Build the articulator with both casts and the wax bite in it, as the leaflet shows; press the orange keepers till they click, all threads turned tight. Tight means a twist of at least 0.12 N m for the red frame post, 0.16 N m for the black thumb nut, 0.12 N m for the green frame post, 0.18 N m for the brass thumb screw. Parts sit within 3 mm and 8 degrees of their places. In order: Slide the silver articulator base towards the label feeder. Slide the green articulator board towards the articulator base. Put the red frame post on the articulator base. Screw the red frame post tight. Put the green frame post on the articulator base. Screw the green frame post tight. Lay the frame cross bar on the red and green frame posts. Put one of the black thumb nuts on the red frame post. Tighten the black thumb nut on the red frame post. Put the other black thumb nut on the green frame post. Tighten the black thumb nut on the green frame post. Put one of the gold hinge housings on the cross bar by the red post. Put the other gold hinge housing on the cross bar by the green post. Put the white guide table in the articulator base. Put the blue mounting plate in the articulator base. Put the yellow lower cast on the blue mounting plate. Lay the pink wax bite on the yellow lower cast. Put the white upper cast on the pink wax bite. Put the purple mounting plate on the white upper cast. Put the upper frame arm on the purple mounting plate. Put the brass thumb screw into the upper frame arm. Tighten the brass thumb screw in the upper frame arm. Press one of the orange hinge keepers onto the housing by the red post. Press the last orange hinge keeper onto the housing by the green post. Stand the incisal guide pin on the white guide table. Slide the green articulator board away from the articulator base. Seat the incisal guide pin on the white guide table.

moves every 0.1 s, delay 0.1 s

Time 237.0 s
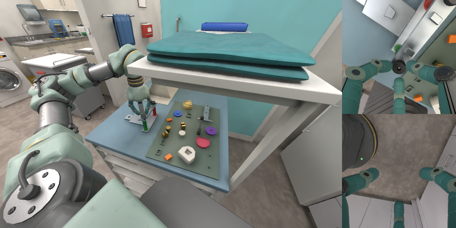C540 R622608211500600500581500441070t500457647i538522647m463521647e617555141 L469590356500600500561500579025t500521647i518490646m482490647e404552336 E534540

L499498499500431500500
L499498499500431500500
L499499499500431500500
L500499499500430500500
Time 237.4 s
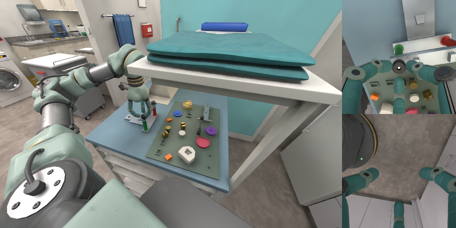C540 R622608211500600500581500441070t500457647i538522647m463521647e617555141 L469590356500600500485500599025t500521647i518490646m482490647e405554337 E534540

L500499499500430500500
L500499499500430500500
L499499500500430500500
L499499499500431500500e502505503
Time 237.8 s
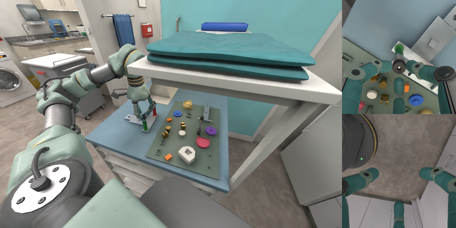C540 R622608211500600500581500441070t500457647i538522647m463521647e617555141 L469590356500600500418500558025t500521647i518490646m482490647e406556337 E534540

L499499499500431500500e501502502
L499499499500431500500
L499499499500430500500
L499499500500430500500
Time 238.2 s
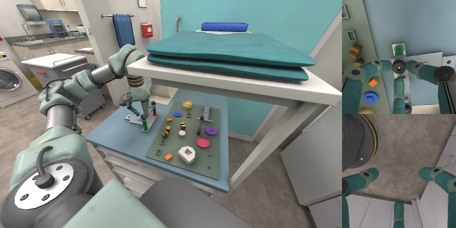C540 R622608211500600500581500441070t500457647i538522647m463521647e617555141 L469590356500600500402500481025t500521647i518490646m482490647e406557338 E534540

L500500499500433500500
L500505499500447500500
L499510499500464500500
L499510499500481500500
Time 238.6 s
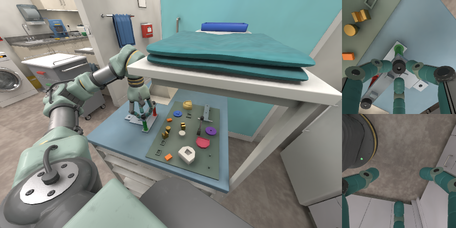C540 R622608211500600500581500441070t500457647i538522647m463521647e617555141 L469591356500600500442499419025t500521647i518490646m482490647e407560338 E534540

hold
hold
Lt500495500i497502501m504502500
hold
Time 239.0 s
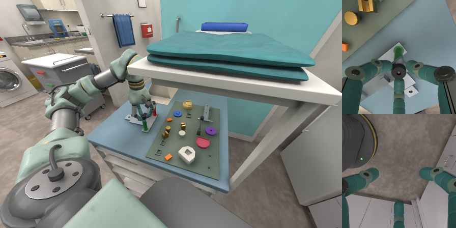C540 R622608211500600500581500441070t500457647i538522647m463521647e617555141 L469594356500600500456499410025t500521647i518490646m482490647e407562338 E534540

Lt500498499i499500499m502501499
Lt500496498i495503497m506503497
Lt500493496i491505495m510506494
Lt500491496i489506495m512507494
Lt500491496i489506495m512507494
Lt500493497i492505496m510505495
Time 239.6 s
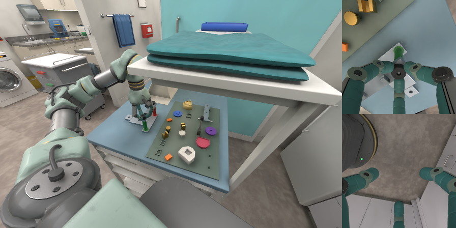C540 R622608211500600500581500441070t500457647i538522647m463521647e617555141 L469594356500600499456499410019t500517646i515491646m484492646e407562338 E534540

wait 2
L499498499500523500500
L499498499500546500500
L499498499500564499500
L500498499500569499500
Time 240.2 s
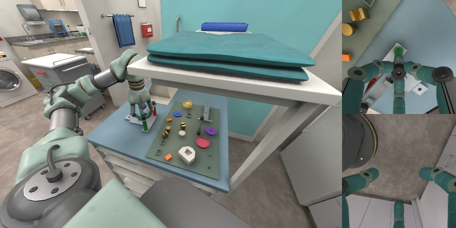C540 R622608210500600500581500441070t500457647i538522647m463521647e617555141 L469594356499600499431499427019t500517646i515491646m484491646e406562338 E534540

L500499499500570500500t500492496i491505495
L500499499501570500500t500491496i490506495m512506494
L500498499501571500500t500490495i488507494m514507493
L500498499500571500500
